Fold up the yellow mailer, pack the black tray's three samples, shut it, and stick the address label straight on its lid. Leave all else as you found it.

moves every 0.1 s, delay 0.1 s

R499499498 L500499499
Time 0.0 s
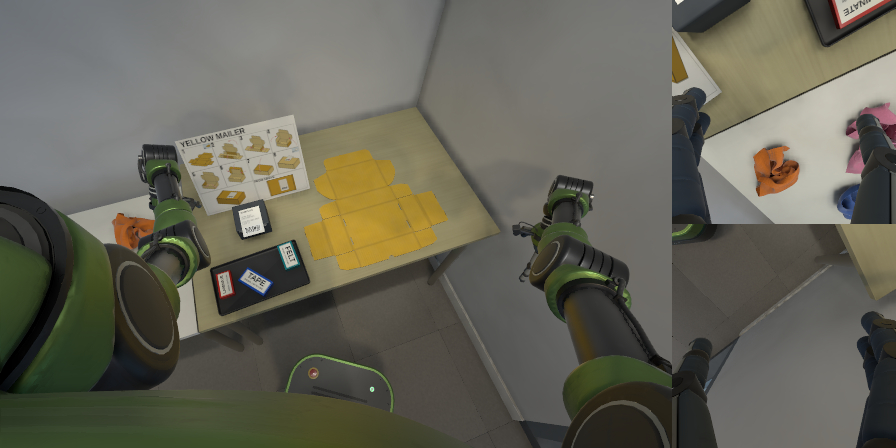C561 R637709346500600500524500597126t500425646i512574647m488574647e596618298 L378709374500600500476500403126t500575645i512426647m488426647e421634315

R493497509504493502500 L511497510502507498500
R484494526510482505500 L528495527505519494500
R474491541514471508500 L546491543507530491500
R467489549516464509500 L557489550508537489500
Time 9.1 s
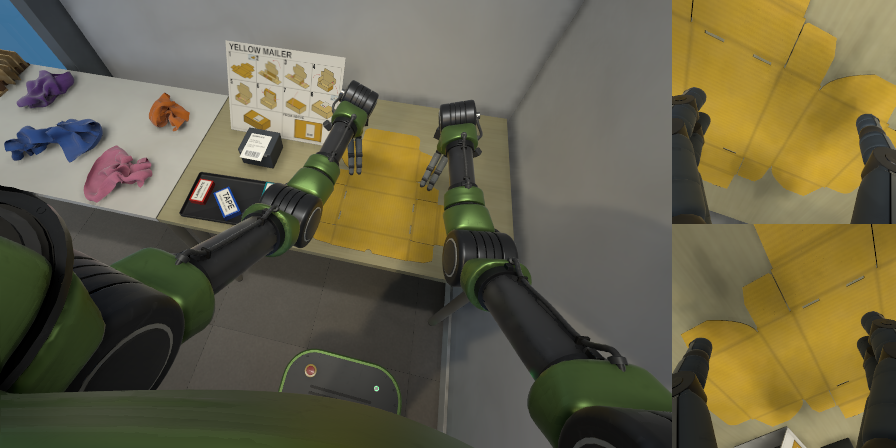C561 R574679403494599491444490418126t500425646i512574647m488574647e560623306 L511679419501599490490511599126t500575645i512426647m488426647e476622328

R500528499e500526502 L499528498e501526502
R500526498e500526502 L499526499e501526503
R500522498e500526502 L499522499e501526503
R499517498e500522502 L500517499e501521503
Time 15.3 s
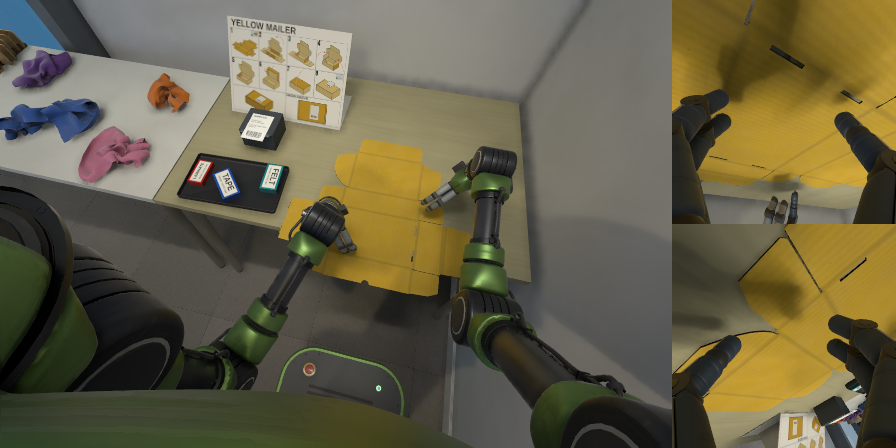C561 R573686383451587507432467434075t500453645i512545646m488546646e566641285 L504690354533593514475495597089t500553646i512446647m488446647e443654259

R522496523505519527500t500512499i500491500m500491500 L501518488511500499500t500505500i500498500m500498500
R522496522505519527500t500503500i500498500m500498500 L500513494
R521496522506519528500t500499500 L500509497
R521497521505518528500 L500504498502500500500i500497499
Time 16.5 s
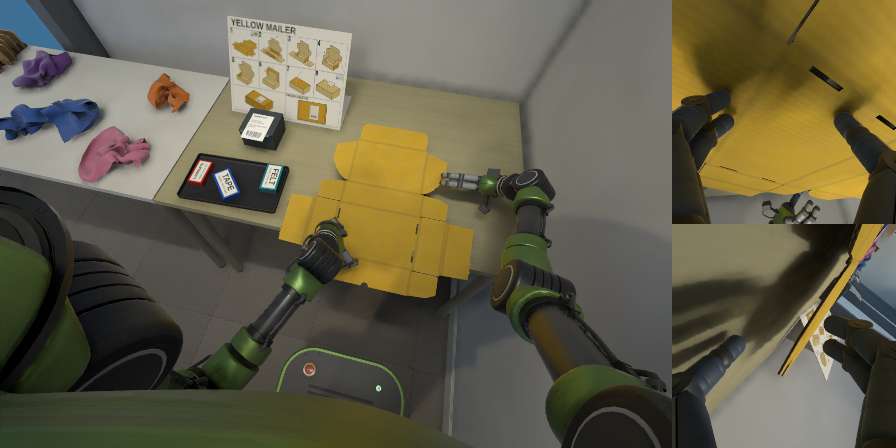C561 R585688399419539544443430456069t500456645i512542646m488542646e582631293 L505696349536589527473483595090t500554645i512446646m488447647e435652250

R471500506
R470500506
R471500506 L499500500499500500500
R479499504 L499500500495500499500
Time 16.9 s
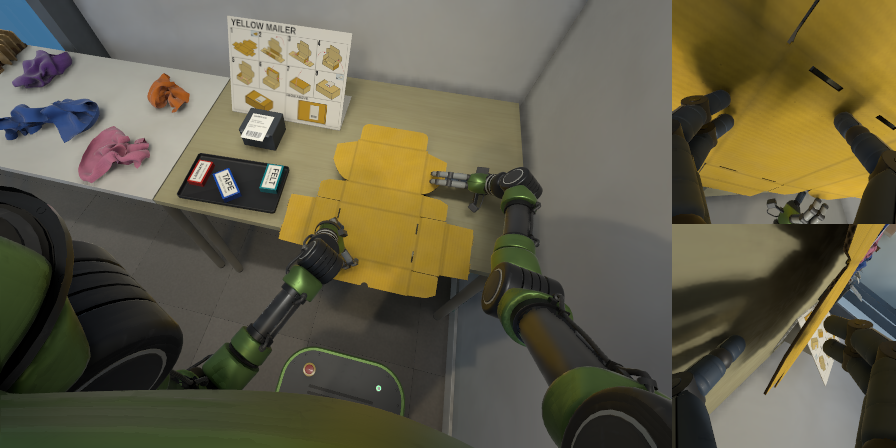C561 R577688401419539544443431456069t500456645i512542646m488542646e578632293 L505696349536589527473483595090t500554645i512446646m488447647e435652250

R487499502 L499499501490500497500i500500501
L499499501486500496500t500500501
L499499501484500495500
L499499501484500495500
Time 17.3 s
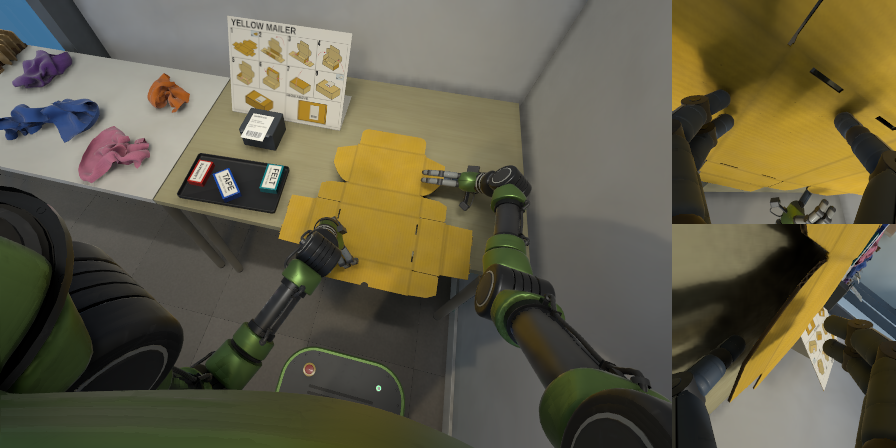C561 R572688403419539544443431456069t500456645i512542646m488542646e576633293 L505695349538590519472491596091t500554645i512446647m488447647e438653252

L499500501483500495500
L499500501483500495500i500499500
L499500501483500495500t500495500i500502500m500503500
L499502500486501496500t500491501i500505500m500505500
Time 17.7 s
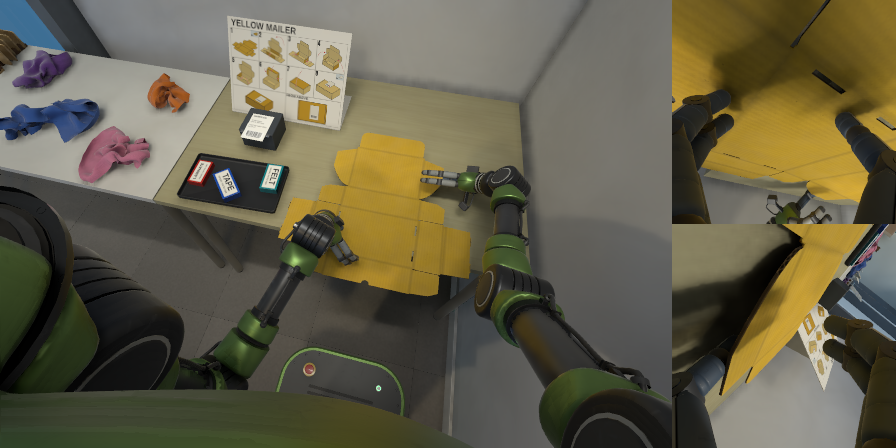C561 R572689403419539544443431456069t500456645i512542646m488542646e576633293 L505694350543590505472508596092t500555645i512446647m488447647e442654256

Lt500491501m500505500
Lt500499501i500499500m500498500
hold
hold
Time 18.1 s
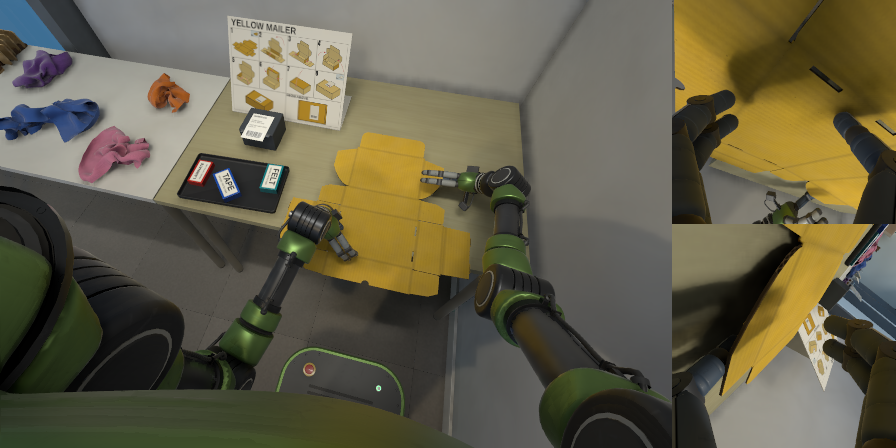C561 R572689403419539544443430456069t500456645i512542646m488542646e576633293 L504693351545589497473517595086t500554645i512450647m488451647e445654260

Li500499499
hold
hold
R500499501
hold
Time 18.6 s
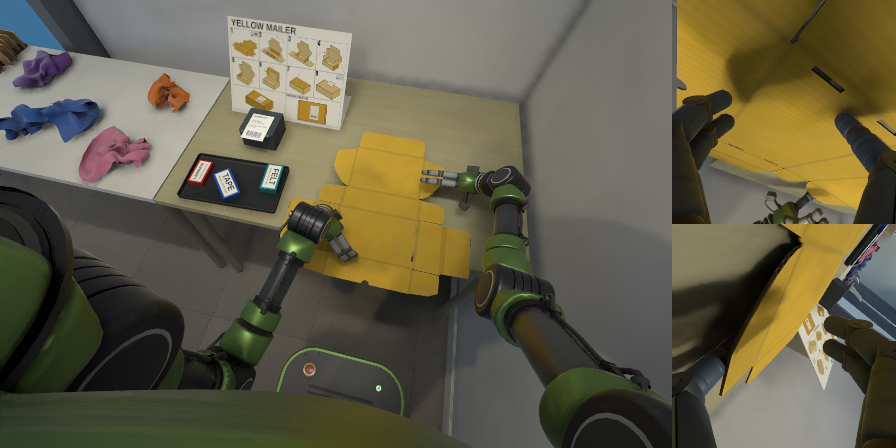C561 R572689403419539544443431456069t500456645i512542646m488542646e576633293 L505693350546589497473517595090t500555645i512447646m488448647e444654260

R500499501
hold
hold
Lt500498501
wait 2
L504508498497492496500
L507508500498484492500
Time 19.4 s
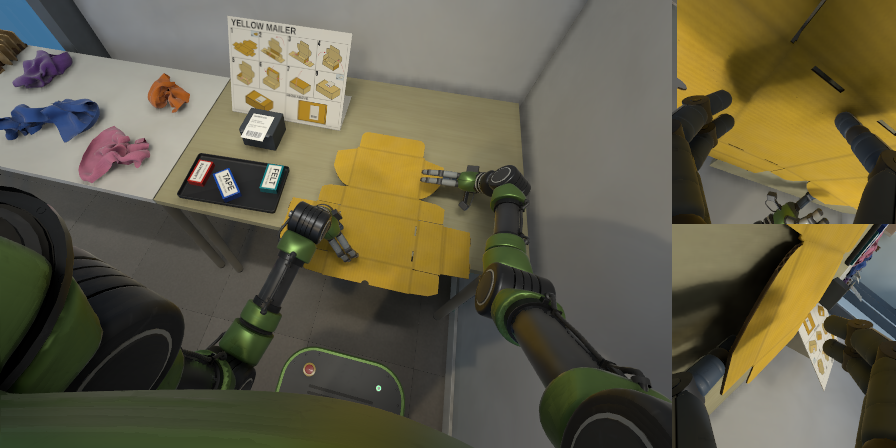C561 R572689403419539544443431456069t500456645i512542646m488542646e576633293 L505693351546589497473517595090t500555645i512447646m488448647e444654260

L510508500500476488500t500497500
R499497500500499500500 L511509501502471486500
R500488498499494501500 L512510502505467485500
R500478496498488501500 L513510502507465485500t500498501
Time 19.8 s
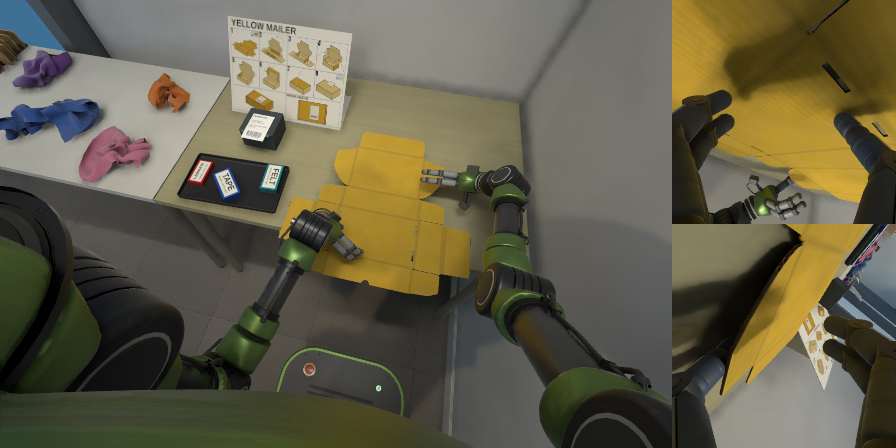C561 R572688403419539544443431456070t500456645i512542646m488542646e576633293 L507693352553584510455518588089t500554645i512447646m488448647e442654257

R500469492497484502500 L514511503510465487500
R499466490496482502500 L514513504512465489500
R498466486497481502500 L513514505514465492500t500499501
R497469482498481502500 L513514507515467494500
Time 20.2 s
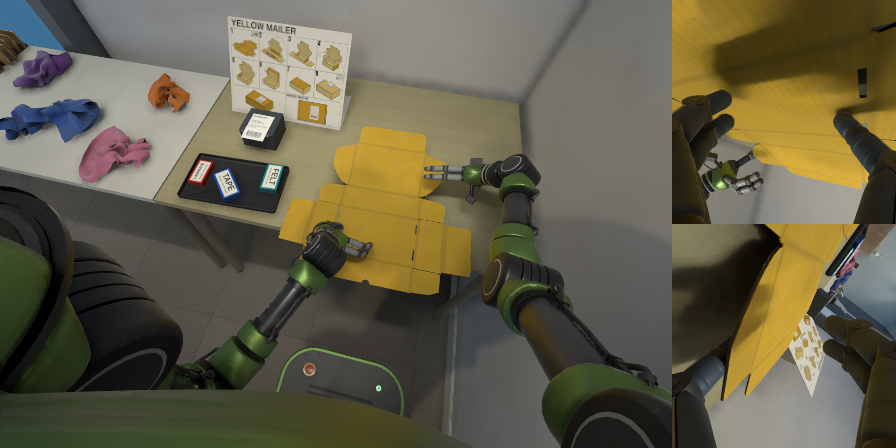C561 R572680401412538529452428450070t500455645i512542646m488542646e580627299 L511694354552572545425514564089t500554645i512447646m488448647e437653255

R495472477498481501500 L511515507515470496500
R493474475499482501500t500503501 L509514507513474497500
R492476473499482501500t500504501 L506512505509482498500t500499502
R492478474499483502500t500505500 L503510504i500501501
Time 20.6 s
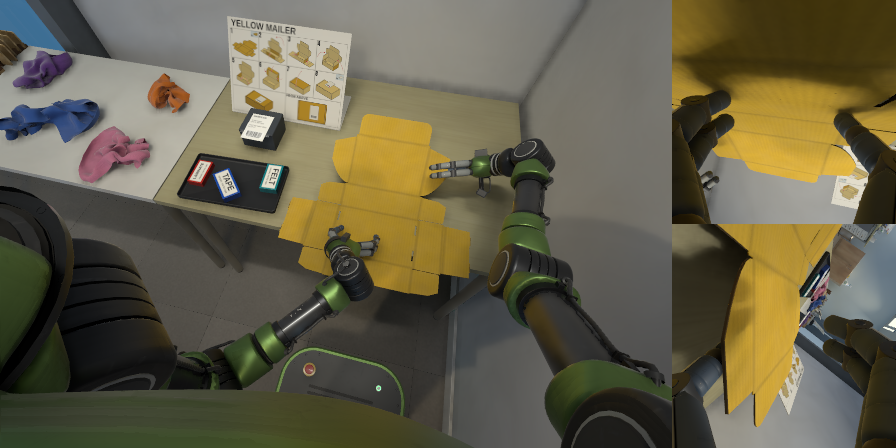C561 R571672395408538513462427444073t500453645i512542646m488542646e581626300 L514695357537562570409507541090t500554645i512446646m488448647e440654260

R494484480t500506500 Li500502502
R496490488499492501500t500506500
Lt500498500i500503502
Rt500505500 Li500504502
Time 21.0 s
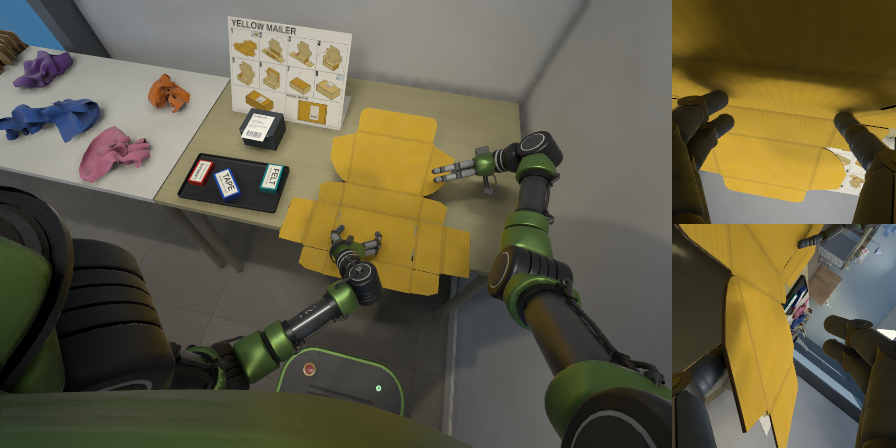C561 R569666388407537500471426439070t500455646i512542646m488542646e581627299 L514695358532558575406507534091t500554647i512445646m488448647e442654262

hold
Lt500498500
Li500505502
R498500498500500501500t500499500i500504500m500504500 Lt500498500
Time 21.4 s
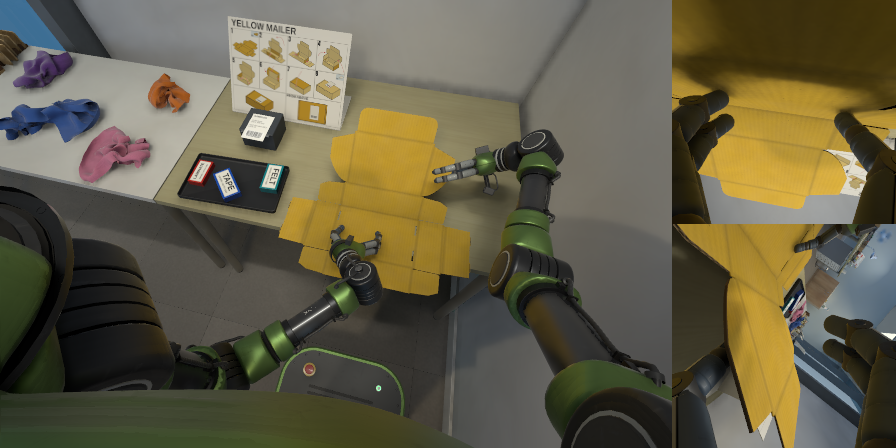C561 R569666388407537498472426439069t500457646i512542646m488542646e581626300 L515695358532558575406508534091t500555646i512445646m488448647e442654262

R495496489500499504500t500489500i500513500m500513500 Lt500497500
R492492478501497507500t500481500i500520500m500520500 Li500506502
R489488469501496510500t500469498i500523500m500523500 Lt500497500
R488486464501495512500t500473497i500520500m500520500
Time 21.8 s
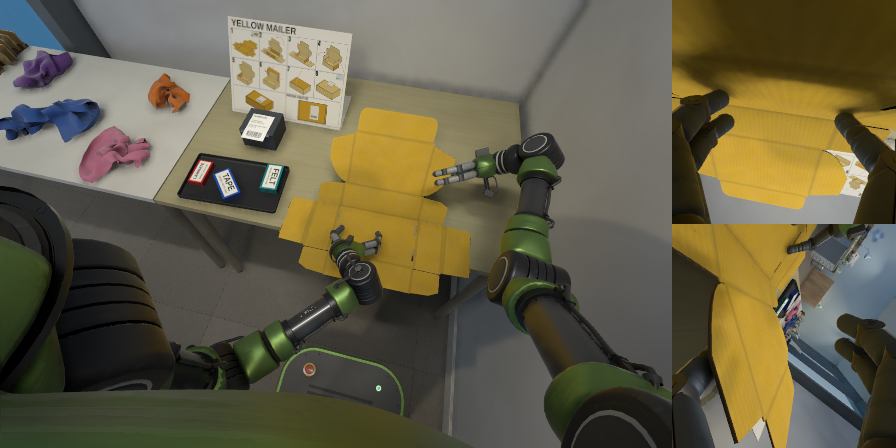C561 R568664384406533497476425438100t500440646i512557647m488557647e581628297 L515695358532558575406508534091t500555645i512445647m488448647e442654262

R488487462500494514500t500482497 Li500507501
R488490462500493515500i500506500m500506500
R488495462500492517500t500500501 Lt500496500i500507501
R488500462500492517500
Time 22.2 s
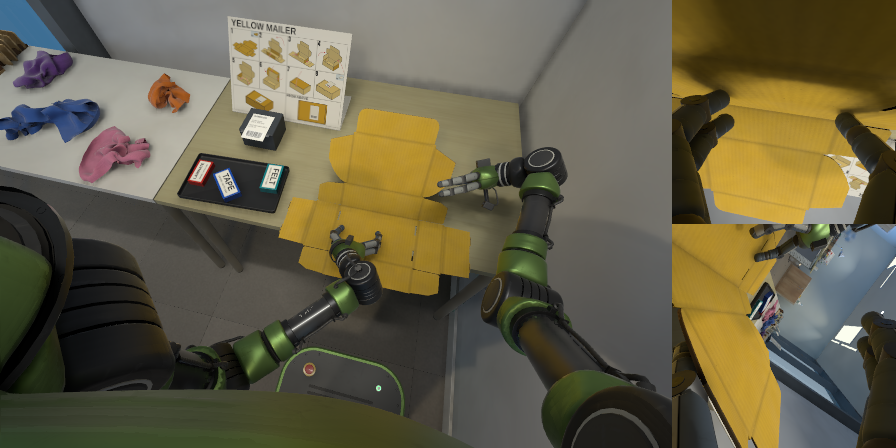C561 R564660373402520491490424436126t500414641i512574647m488574647e579635290 L515695358532558575406508534092t500555645i512446647m488448647e442654262

R487505461500493514500t500506503
R486507460500495510500t500507504 Lt500495501i500508501
R486509459t500508504
R487511460t500510504
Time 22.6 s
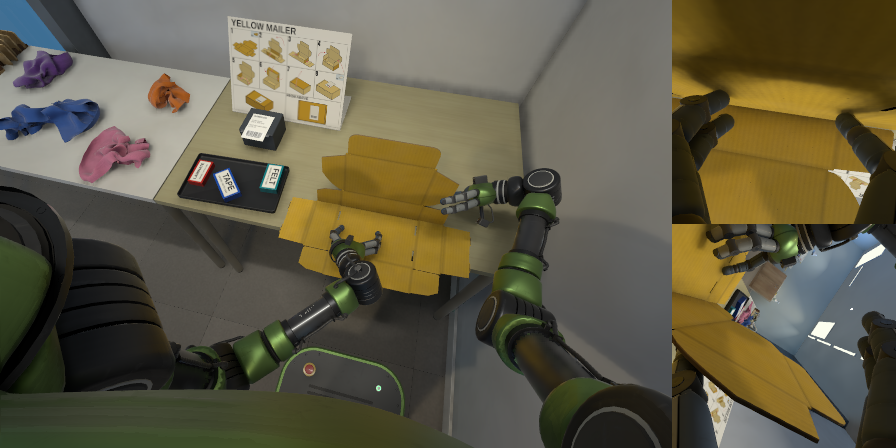C561 R561661360401507485504424435126t500417642i512574647m488574647e577640283 L515695358532558575406508534092t500555645i512445646m488448647e442654262

R487516464t500509504
R488522470t500509503 Lt500494502i500509502
R491530481499499501500
R494533492t500506502
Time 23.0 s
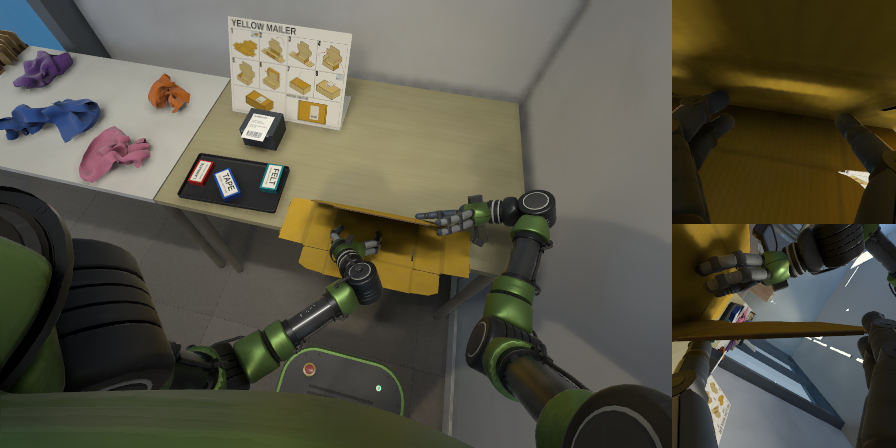C561 R557667349401505484506424435126t500427646i512574647m488574647e572647271 L515695358532558575406508534091t500555646i512445647m488448647e442654262

R496527498t500503501 Lt500494501i500510501
R498514501t500499500
R499496499t500496498 Li500511501
R500481499t500492497 L499510501
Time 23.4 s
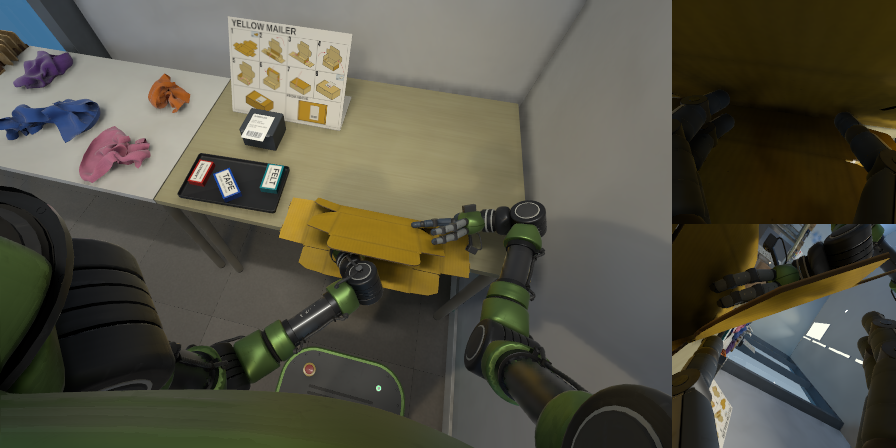C560 R556672349401505484507424435123t500434649i512574647m488574647e572647271 L515695358532558575406508534091t500555646i512445647m488448647e442654262

R503472505t500491496 Lt500494500
R507469515t500493498
R510474526t500496498 Li500512501
R512481534500500499500t500498499
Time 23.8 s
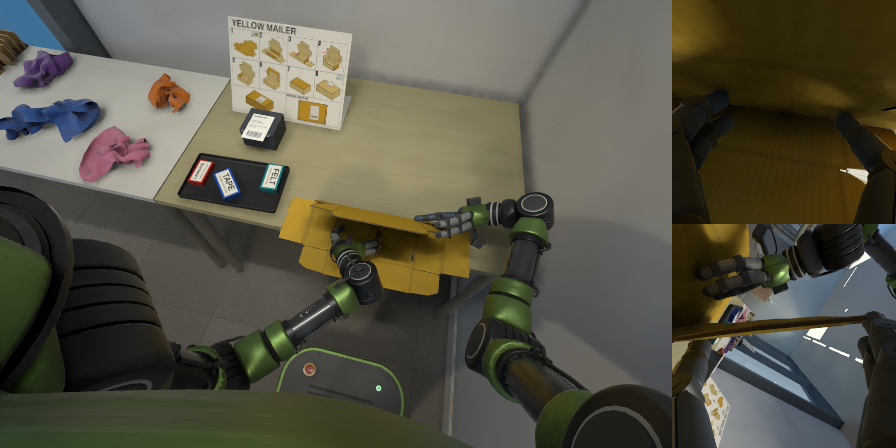C561 R557664351401505484507424436126t500423645i512574647m488574647e572646272 L515695358532557575406508534091t500555645i512445647m488448647e442654262

R514488538501502497500 Lt500494501
R517494539503504494500 Lt500493501
R521499534506506490500t500501501 Li500513501
R525503527509506485500
